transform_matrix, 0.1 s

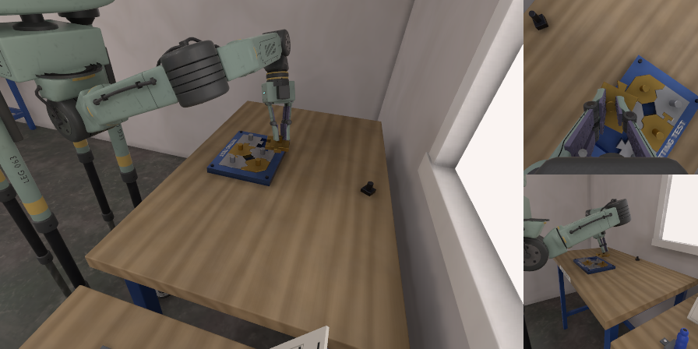R 597 335 97, 27 -26 -93, -68 -74 0, 15. Base. Camera 892 -337 461, -38 73 -57, 87 49 5
matrix: 0.684 -0.676 0.274 0.597 -0.626 -0.737 -0.255 0.335 0.374 0.003 -0.927 0.097; gripper: 0.015
base: 0.000 0.000 0.000

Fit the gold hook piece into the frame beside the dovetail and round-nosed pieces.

matrix: 0.607 -0.755 0.249 0.561 -0.702 -0.656 -0.278 0.369 0.373 -0.006 -0.928 0.095; gripper: 0.000
